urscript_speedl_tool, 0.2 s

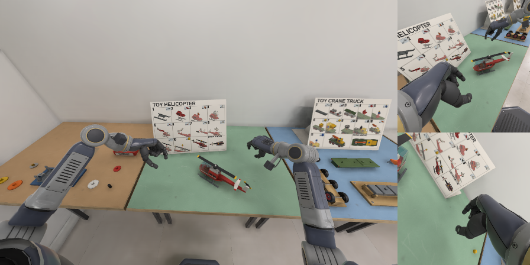R 273 503 450, 0 94 35, -53 -30 80, 21, tips 15 21 125, 15 72 125, 6 43 74, -10 40 66, -21 39 59. L -156 435 338, 44 86 -26, -56 3 -83, 23, tips 16 -20 124, 15 -74 125, 7 -43 74, -10 -40 66, -21 -39 59. Base. Camera 601, 0 64 77, 100 0 0

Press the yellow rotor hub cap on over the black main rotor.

speedl(in_tool([-0.137, -0.031, 0.062, 0.03, -0.46, -0.57]), a=5) # right
rq_move(200) # right
set_thumb([0.000, 0.000, 0.000]) # right
set_index([0.000, 0.000, 0.000]) # right
set_middle([0.000, 0.000, 0.000]) # right
set_ring([0.000, 0.000, 0.000]) # right
set_little([0.000, 0.000, 0.000]) # right
speedl(in_tool([0.000, 0.000, 0.000, 0.00, 0.00, 0.00]), a=5) # left
rq_move(193) # left
set_thumb([0.000, 0.000, 0.000]) # left
set_index([0.000, 0.000, 0.000]) # left
set_middle([0.000, 0.000, 0.000]) # left
set_ring([0.000, 0.000, 0.000]) # left
set_little([0.000, 0.000, 0.000]) # left
set_base([0.000, 0.000, 0.00])
